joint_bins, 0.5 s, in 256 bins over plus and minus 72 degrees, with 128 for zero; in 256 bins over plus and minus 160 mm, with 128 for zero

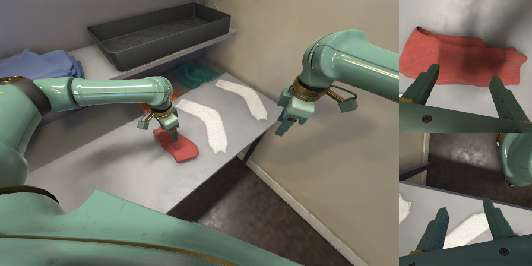R joints 95 34 -87 101 126 -113 22, 478 -136 215, 0 0 -100, -99 13 0, 50. L joints 76 53 -87 112 103 -98 58, 426 241 85, 0 -1 -100, 53 85 -1, 73. Torso joints 336. Base. Head 17 54. Camera 136 22 562, 55 17 -81, 30 -95 0

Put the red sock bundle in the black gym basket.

128 128 128 128 128 128 128 116 118 123 127 118 115 138 127 169 128 128 128 128 128 128
